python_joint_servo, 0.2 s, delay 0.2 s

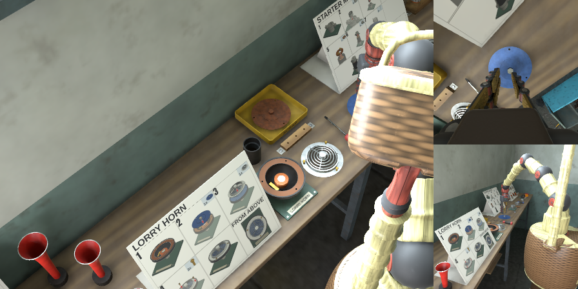R joints 23 50 8 73 1 49 -6, 700 -289 75, 0 1 -100, -30 -95 -1, 28. Torso joints 258. Base. Camera -312 505 1552, 56 -14 -82, -34 -94 -7
arm.servo_j([0.410, 0.871, 0.140, 1.274, 0.010, 0.848, -0.109])
arm.gripper.move(0.028)
torso.move(0.258)
base.move(0.000, 0.000, 0.000)

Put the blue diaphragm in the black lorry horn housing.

arm.servo_j([0.425, 0.891, 0.150, 1.265, -0.004, 0.821, -0.130])
